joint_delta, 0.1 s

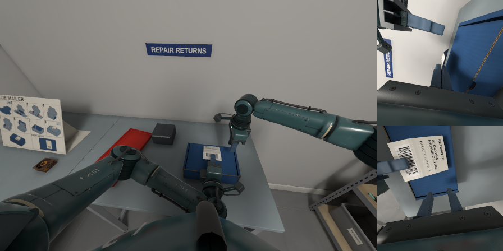R joints 83 32 -90 89 84 -85 -32, 501 -136 151, 0 1 -100, 100 -1 0, 35. L joints 58 4 -112 101 -25 -103 17, 441 -53 133, 99 -4 -14, -14 -1 -99, 0. Torso joints 502. Base. Head 7 40. Camera 113 10 579, 76 9 -65, 12 -99 0

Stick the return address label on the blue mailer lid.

R495465500478495501514500 L488505506491512519507504 B500500500
